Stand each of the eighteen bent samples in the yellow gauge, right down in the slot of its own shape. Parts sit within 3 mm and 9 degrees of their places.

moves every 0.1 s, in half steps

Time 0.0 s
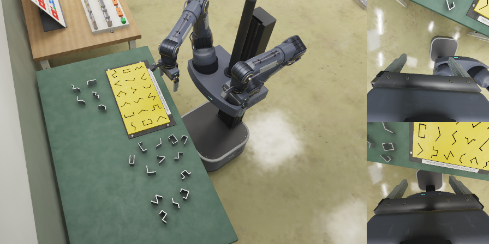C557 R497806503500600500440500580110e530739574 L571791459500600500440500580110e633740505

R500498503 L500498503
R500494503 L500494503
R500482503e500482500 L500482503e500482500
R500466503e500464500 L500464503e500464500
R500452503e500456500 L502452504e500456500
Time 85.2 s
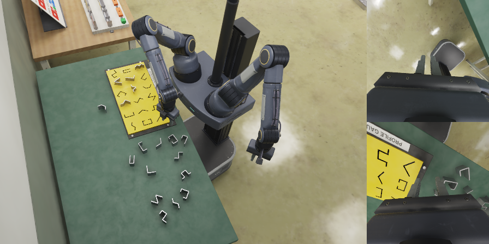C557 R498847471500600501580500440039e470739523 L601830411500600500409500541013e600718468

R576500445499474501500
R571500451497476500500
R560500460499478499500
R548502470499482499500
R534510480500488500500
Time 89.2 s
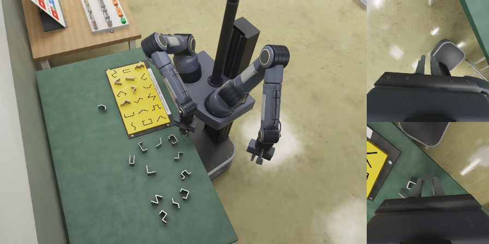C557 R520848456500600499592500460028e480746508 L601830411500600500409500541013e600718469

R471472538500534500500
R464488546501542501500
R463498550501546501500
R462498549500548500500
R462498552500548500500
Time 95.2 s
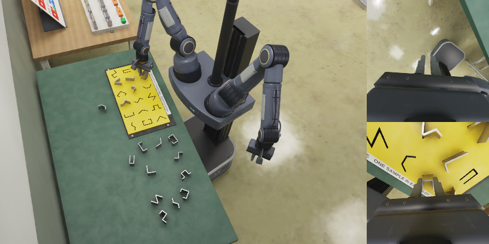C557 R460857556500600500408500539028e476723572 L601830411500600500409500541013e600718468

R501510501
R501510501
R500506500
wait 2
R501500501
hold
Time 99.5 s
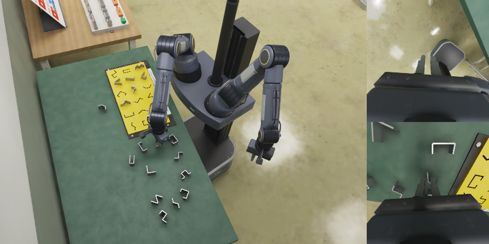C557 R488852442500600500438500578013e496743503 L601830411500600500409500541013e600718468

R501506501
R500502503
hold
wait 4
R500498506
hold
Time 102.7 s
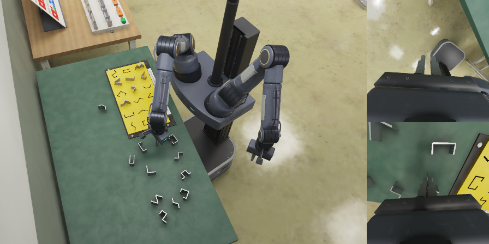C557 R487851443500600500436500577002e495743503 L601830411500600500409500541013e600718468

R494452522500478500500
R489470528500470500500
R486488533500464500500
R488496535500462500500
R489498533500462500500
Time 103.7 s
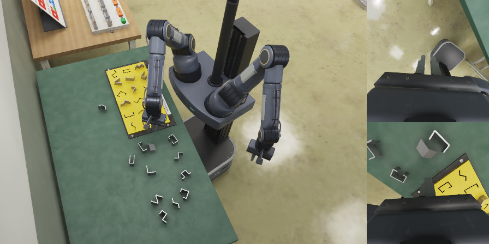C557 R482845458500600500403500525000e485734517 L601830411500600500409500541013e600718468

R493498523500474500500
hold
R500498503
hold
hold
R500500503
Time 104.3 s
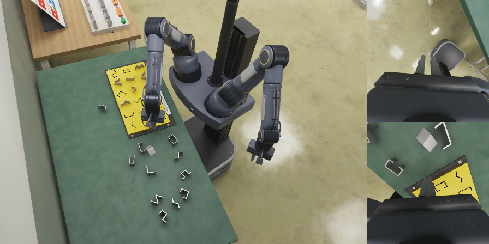C557 R480845461500600500400500510000e483733520 L601830411500600500409500541013e600718468

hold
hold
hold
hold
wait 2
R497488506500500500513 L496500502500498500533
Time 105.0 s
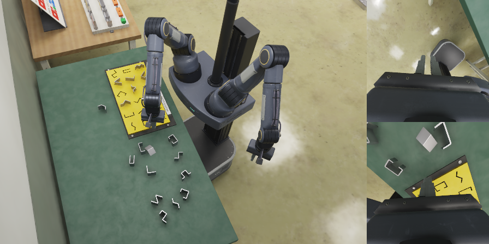C557 R480845461500600500401500510000e483733520 L601830411500600500409500541013e600718468

R493474510500504500500 L486500501
R483456519500512500500 L466500496500492500500
R469442531500520500500 L444502493500486500500
R456434543500528500500 L422506491500482500500
R446432551500534500500 L403506491500478500500
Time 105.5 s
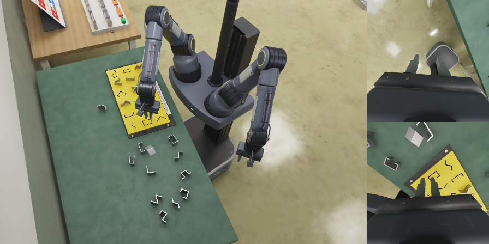C557 R472830469500600500404500528013e483727530 L587832409500600500405500530046e596718465

R443440554500536500500 L393508493499476501500
R443458554500536500500 L395510497499476501500
R443476554500536500500 L395510500500476500500
R442490556500536500500 L395510503499476501500
R442496556500536500500 L394512507499476501500
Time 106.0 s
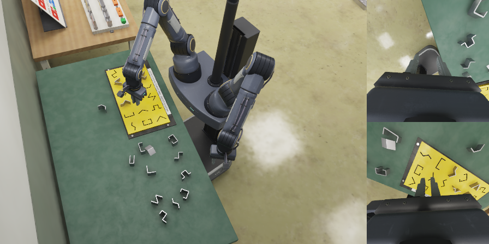C557 R456822484500600499419501559013e482722545 L557835408500600500400500507046e584718456

R445498555501536501500 L396514511499476501500
R445500553501536501500 L395514516499476501500
R449500548500532500500 L398514521501476501500
R457498542500528500500 L399514525501476501500
R465498533500522500500 L400514528499476501500
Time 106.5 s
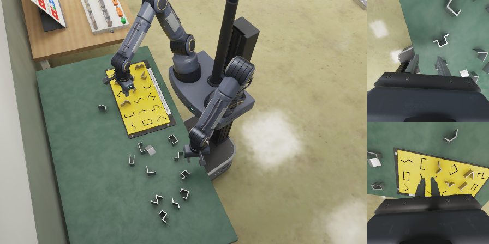C557 R443822496500600500441500580013e480721551 L528839414500600500401500484046e565720450

R473498527500516500500 L398514532499476501500
R483500519500512500500 L401514535499476501500
R492500512501508501500 L404512538499476501500e419516521
R496498507 L405512543501476501500
L405512549501476501500
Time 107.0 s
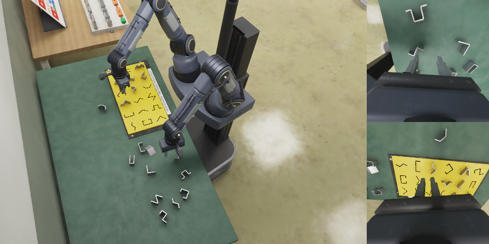C557 R439822500500600500447500585013e480721552 L501843424500600500408501462046e543724455

L408512552499476501500
L412510553499476501500
L422508551500478500500
L433506545501482501500
L447506538500486503500
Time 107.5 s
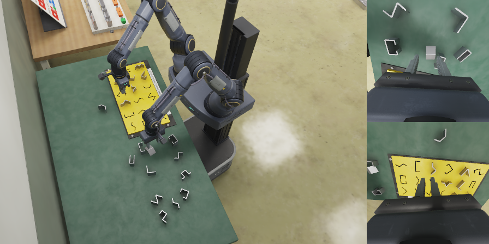C557 R439822500500600500447500585013e480721552 L480846438501600500417500444046e527730465

L463512529499490501500
L473518521500492500500
L484522512501494501500
L493522507
L500516503
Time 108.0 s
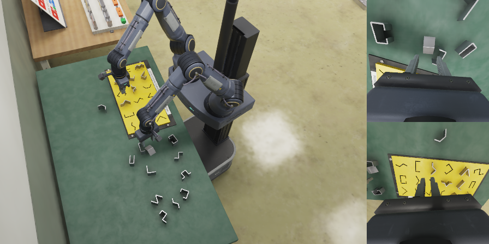C557 R439822500500600500447500585013e480721552 L474851442500600500421500439046e521735468

L501510501
hold
hold
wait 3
R503500500 L504498498
hold
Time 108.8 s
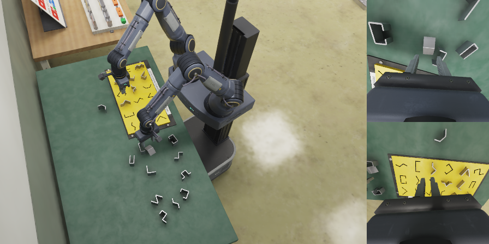C557 R439823500500600500447500585013e479721552 L474852442500600500420500439046e520735468

R503498500
hold
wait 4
L501502501
L500508500
L500518500
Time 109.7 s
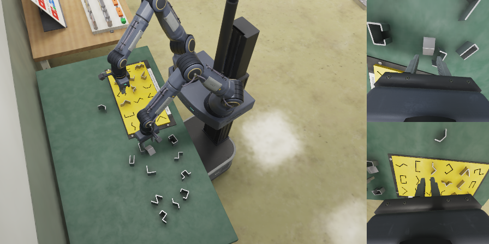C557 R439822500500600500447500585013e480721552 L474853442500600500420500439046e519736467

L501524501
L501530501
L501530501
L503528500
L503520500
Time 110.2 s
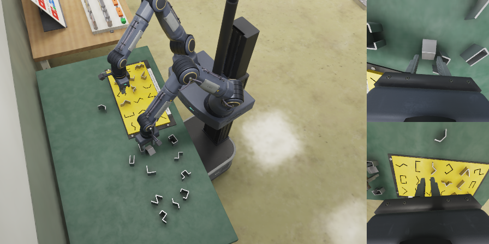C557 R439822500500600500447500585013e480721552 L474862442500600500420500439046e515740466

L501514501
L501508501
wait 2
L503498500500500500460
L503498500500500500460
L500498500500500500460
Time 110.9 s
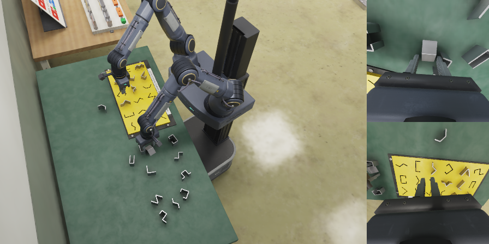C557 R439822500500600500447500585013e480721552 L474863442500600500420500439046e514741466

hold
hold
L503498500499500501466
hold
hold
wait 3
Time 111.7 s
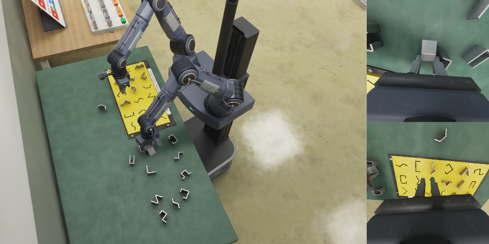C557 R439822500500600500447500585013e480721552 L474863442500600500420499439033e514741466

L501490501
R501500501500502500500 L501476501
L501456501
L503440500
R503498500 L503428503
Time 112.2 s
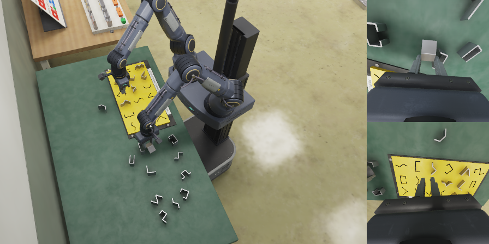C557 R439823500500600500448500585013e479721552 L474855442499600499420499439033e519736468

L503422505501504501500
L502420510503510505500
L501422517505516510500
L500436524506522514500
L500448530507528517500
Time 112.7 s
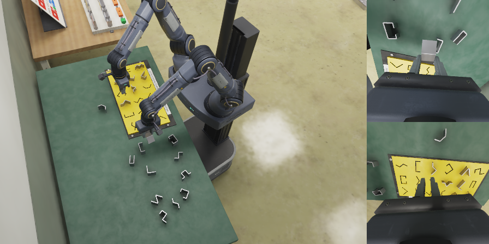C557 R439823500500600500448500585013e479721552 L474834446492600504414495449033e533725468

L503470530507530519500
L502486531505530521500
R504498498499500499500 L500494533504530522500
R507498495496500496500 L500496533503530524500
R516498485494500489500 L502496531503530524500
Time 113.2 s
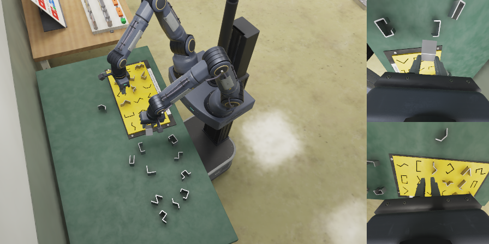C557 R439823499501600499448502585013e479722552 L474830454475596513406478475033e545721462

R526498475492500482500 L503496532501530523500
R532500464489500477500 L502496531500528524500
R539498457483500471500 L500496533499528526500
R544496454481500467500 L503496532499528526500
R544494454483500468500 L503496532497528524500
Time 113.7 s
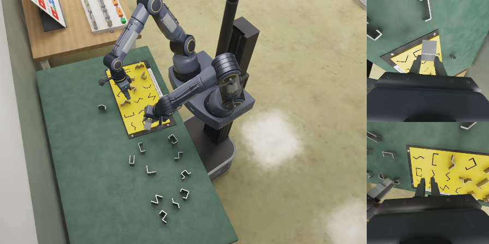C557 R448822489525596487451524584013e473725551 L474829463458588522410457501033e553721454

R543494452483500468500 L502496531496526526500
R543496452483500466500 L502494531496526526500
R540494455483500468500 L502496531496524526500
R540494458484500470500 L503496530494524527500
R534494466487500475500 L504496525494520522500
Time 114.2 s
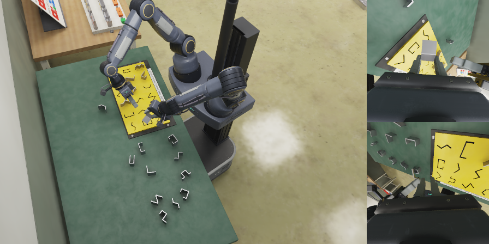C557 R459821476551581472462550578013e465731547 L474829471444577530426437524033e559726441

R528496472489500479500 L503496521494516519500
R519496479491500486500 L501496517495512514500
R515498486494500489500 L502496513499508510500
R510496492495500493500 L500498508499504507500
R505498497498500496500 L502500507499502504500
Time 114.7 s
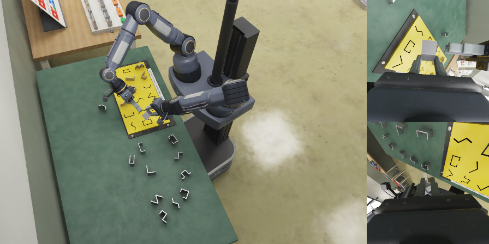C557 R464820470562572467469561573013e461735546 L474828474438571533437430533033e562732432

L502498504
hold
hold
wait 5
R504502501
R507506498497500500500
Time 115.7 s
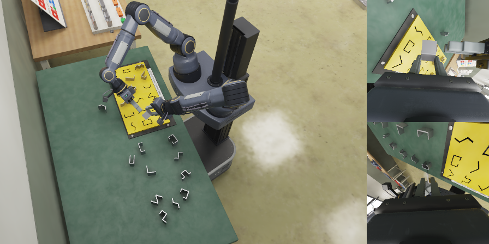C557 R464821470562571467470561573013e461735545 L474828475438571533438429533033e562732432

R512510495
R517514493
R519518490
R521520492
R517518493
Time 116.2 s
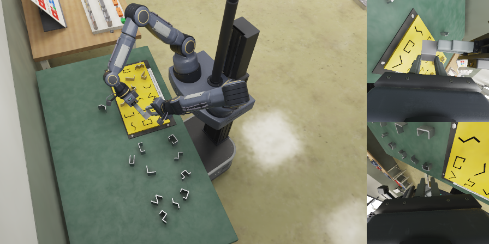C557 R468825468562571466470562573013e460736543 L474828475438571533438429533033e562732432

R512512495
R510506498
R507502498
hold
R501500501
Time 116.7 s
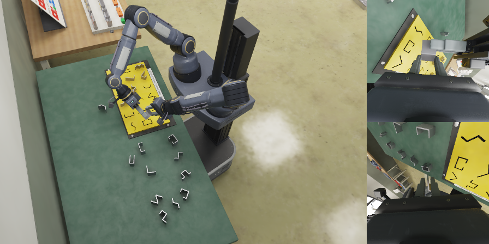C557 R470827466562571466470562573013e460737542 L474828475438571533438429533033e562732432

R500500503500500500487
hold
hold
hold
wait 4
L501498501500500500513
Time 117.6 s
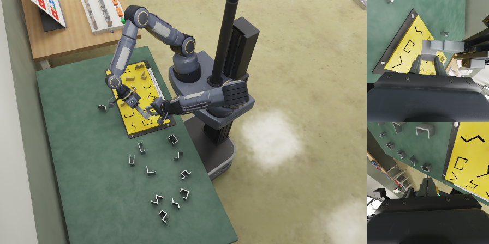C557 R470827467562571466470562573002e460737542 L474828475438571533437429533033e562732432

hold
hold
hold
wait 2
L504498501
L506496500
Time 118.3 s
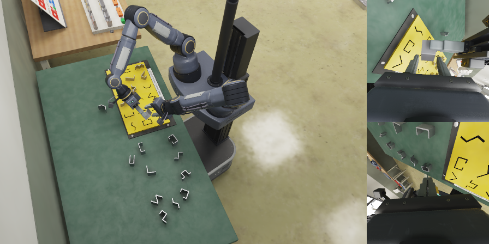C557 R470828467562571466470562573002e460737542 L474828475438571533437429533046e562732432

L510490498
L515482495
L522474490
L529468489
L535464485
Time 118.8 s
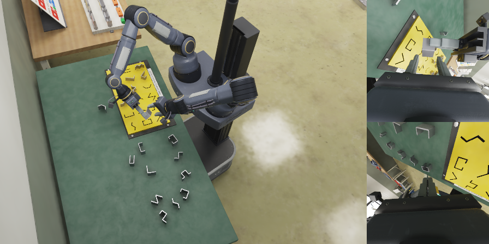C557 R470827467562570466470562573002e460737542 L478824473438571533437429533046e571728436

L533464484
L528468487
L523474489
R501498501 L515482495
L507492498
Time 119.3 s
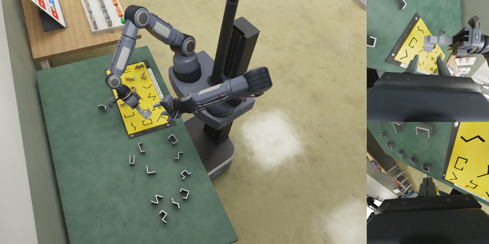C557 R470827467562571466470562573002e460737542 L486815469438571533437429533046e583724443

hold
hold
hold
R503500503499500501500 L504498498
R502500504499496504500 L509498490499500499500
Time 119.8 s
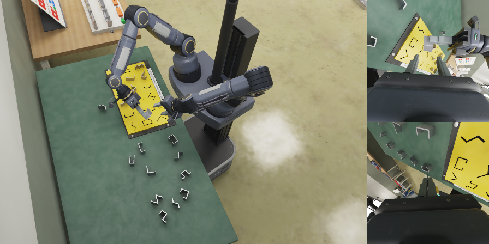C557 R470828467562571466469562572002e460737542 L486815468438571533437429533046e583723443

R502500507495490509500 L520500472497500495500
R499502510489486512500 L531502453497500492500
R501504514487480515500 L547502432495500488500
R501504517485476519500 L558502420492500485500
R500504518486474522500 L564502417492498485500
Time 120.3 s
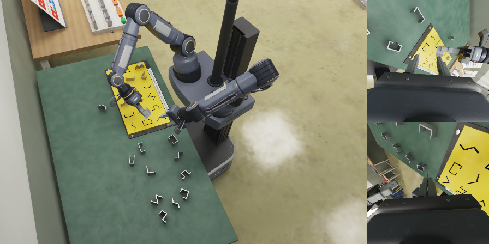C557 R470829470557576469448563558002e461736544 L497815451445578529431438536046e588721450

R500504518486472522500 L570502415492498482500
R501506517487472521500 L575502422492500482500
R501508517487472521500 L578502425492500485500
R498508517485470519500 L584502427491498484500
R500508518488470519500 L589502434492498482500
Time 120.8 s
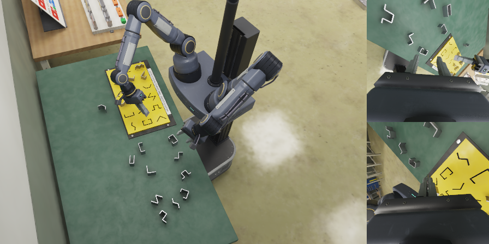C557 R470831474550582473426557535002e462733547 L516816431456587523422450539046e592719457

R500508518488470519500 L592502440492498482500
R500508518488470519500 L596502444492498482500
R500510518488468519500 L599500452491500484500
R500510518488468519500 L601500459491500484500
R500510518491470519500 L603500466492498482500
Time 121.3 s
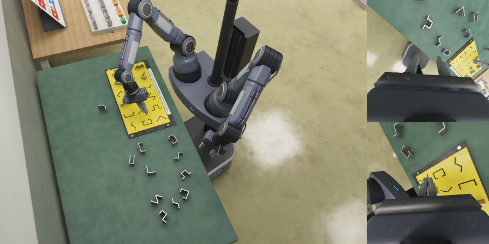C557 R469834479541588477409542502002e463732549 L545816415471595515415468541046e593717463

R498510517492470517500 L605502470492498482500
R500510518492468517500 L609502477491500484500
R500510518492468517500 L610500483491500484500
R500510518492466517500 L609500490492498482500
R498510517494466516500 L612500495492498482500
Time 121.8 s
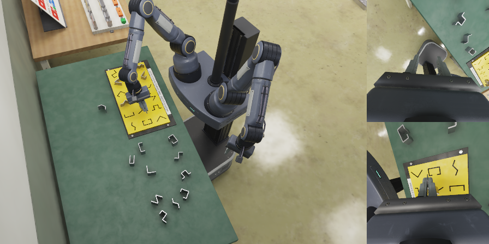C557 R469837483532593483408526470002e464731550 L574817409486599507410484542046e592716469

R500510518495468514500 L603500501492500485500e485494519
R500510518494466516500 L598500505492500485500
R498508517495466517500 L583498507494498486500
R500510518497466516500 L566498508495498490500
R500510518498466514500 L550500507497500492500
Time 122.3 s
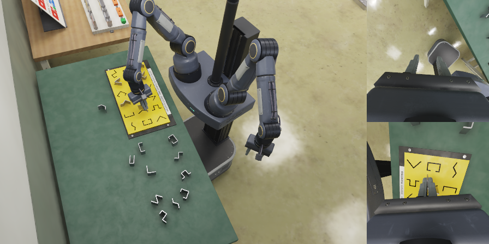C557 R469840487524596487418513444002e465730551 L596817410496600502409496541046e589714473

R500508518498466514500 L537500506497500495500
R500508518498464514500 L523498504498500496500
R500508518498464514500 L514498505
R500506518499466513500
R500504518501466511500
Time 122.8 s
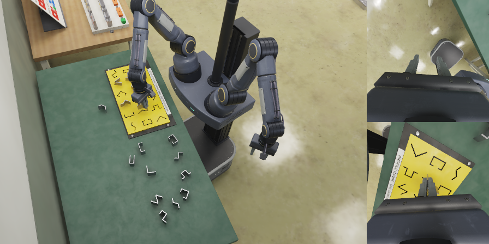C557 R468843492514599493443502418002e466729551 L602817410500600500409499542046e589714474

R500504518502464513500
R498504517502464513500
R500504518502466513500e512494495
R501504517502468510500e512494495
R499506516502470510500e507496495
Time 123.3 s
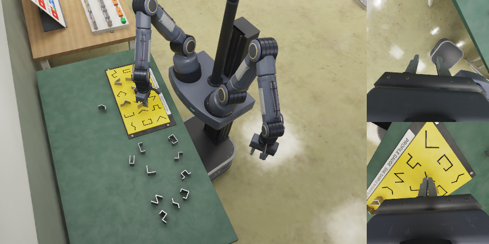C557 R468844496504600498473499404002e469728550 L601817410500600500409499542046e589714474

R499508513502476507500
R499518510503482505500
R500530508502488504500
R500534506500494503500
R502534504501496501500
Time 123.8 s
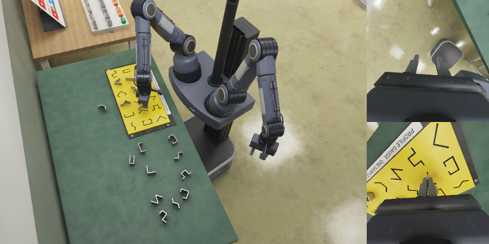C557 R468851498501600500485500401002e467730546 L601817410500600500409499542046e589714474

R501524501
R500512503
R500504503
hold
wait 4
R500498503 L502498504
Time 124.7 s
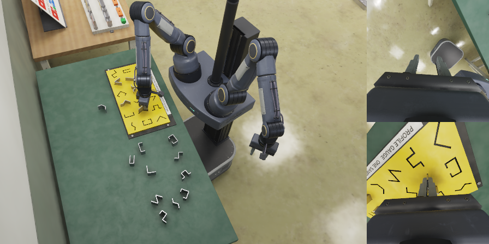C557 R468854498500600501486501401002e466732543 L601817410500600500409499542046e589714474

L500498506
hold
hold
R500498503
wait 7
R500500503
R500504503
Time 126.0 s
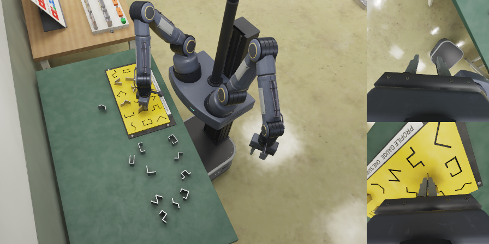C557 R468854498500600501486501401002e466732543 L601817411500600500409499542046e589714474

R500506503
R501508501
R501508501
R501510501
R500510503
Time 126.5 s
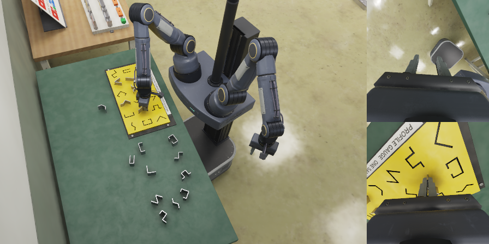C557 R468857498500600501486501401002e465733541 L601817411500600500409499542046e589714474

R500510503
R500506503
R501502501
hold
hold
